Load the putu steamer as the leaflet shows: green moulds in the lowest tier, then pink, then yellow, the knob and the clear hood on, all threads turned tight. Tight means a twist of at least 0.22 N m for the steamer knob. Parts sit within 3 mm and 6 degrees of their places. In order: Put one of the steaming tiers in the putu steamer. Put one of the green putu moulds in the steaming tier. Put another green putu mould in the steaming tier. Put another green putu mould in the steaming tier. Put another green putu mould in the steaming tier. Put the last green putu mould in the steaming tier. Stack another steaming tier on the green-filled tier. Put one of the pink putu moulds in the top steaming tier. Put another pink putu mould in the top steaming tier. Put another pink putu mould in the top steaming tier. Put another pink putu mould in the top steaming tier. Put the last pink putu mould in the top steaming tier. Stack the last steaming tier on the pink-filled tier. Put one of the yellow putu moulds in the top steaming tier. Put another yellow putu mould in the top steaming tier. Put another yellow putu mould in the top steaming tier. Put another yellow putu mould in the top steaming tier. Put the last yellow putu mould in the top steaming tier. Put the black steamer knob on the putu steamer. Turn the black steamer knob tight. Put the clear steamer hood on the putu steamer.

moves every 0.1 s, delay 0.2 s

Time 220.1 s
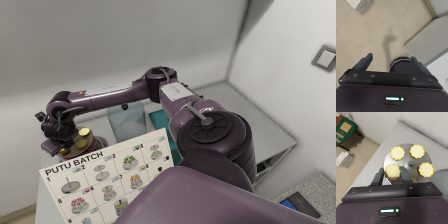C544 R394643343453585525545499589046e498573352 L360670220490599504540500592110e445622190 E434545

R501509499499500500500
R502510499
R501508499500500500511
R501505499
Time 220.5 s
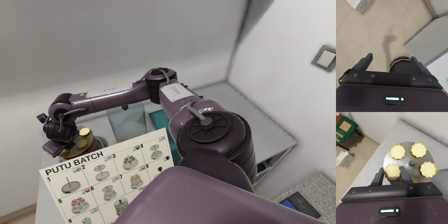C544 R395646343453585524545500589046e498574352 L360670220490599504540500592110e445622190 E434545

hold
hold
hold
hold
